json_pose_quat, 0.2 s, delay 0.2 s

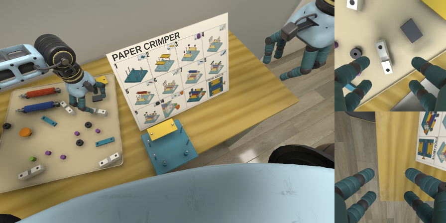R 323 -342 305, 0 0 -100, 97 24 0, 40, tips 19 -28 131, 19 28 131, -19 28 131, -19 -28 132. L 468 183 91, -2 0 -100, 77 -64 -1, 54, tips 19 36 131, 19 -35 131, -19 -35 131, -19 35 131. Base. Head -13 63. Camera 115 -15 599, 44 -10 -89, -22 -98 0
{"right": {"position": [0.323, -0.342, 0.305], "rotation": [0.001, 0.616, 0.788, -0.001], "gripper": 0.040, "thumb": [0.019, -0.028, 0.131], "index": [0.019, 0.028, 0.131], "middle": [-0.019, 0.028, 0.131], "ring": [-0.019, -0.028, 0.132]}, "left": {"position": [0.468, 0.183, 0.091], "rotation": [0.005, -0.904, -0.427, 0.007], "gripper": 0.054, "thumb": [0.019, 0.036, 0.131], "index": [0.019, -0.035, 0.131], "middle": [-0.019, -0.035, 0.131], "ring": [-0.019, 0.035, 0.131]}, "base": [0.000, 0.000, 0.000], "head": [-0.221, 1.101]}

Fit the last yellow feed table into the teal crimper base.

{"left": {"position": [0.558, 0.204, 0.067], "rotation": [0.000, -0.712, -0.702, 0.000], "thumb": [0.019, 0.035, 0.130], "index": [0.019, -0.034, 0.131], "middle": [-0.019, -0.036, 0.131], "ring": [-0.019, 0.035, 0.130]}}
